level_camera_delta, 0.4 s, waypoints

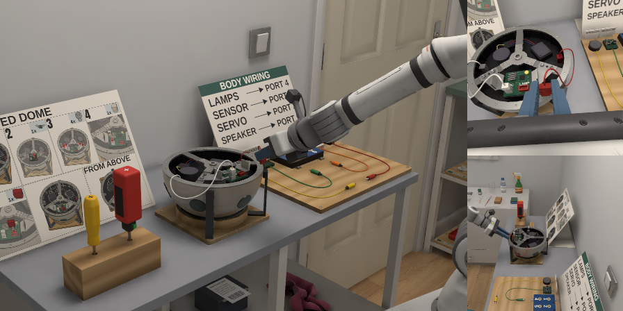R 87 612 1490, -55 58 60, 75 2 67, 17. Base. Camera 795, 1 38 92, 100 -3 0

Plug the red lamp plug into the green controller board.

R465490485523497518483 B500500500
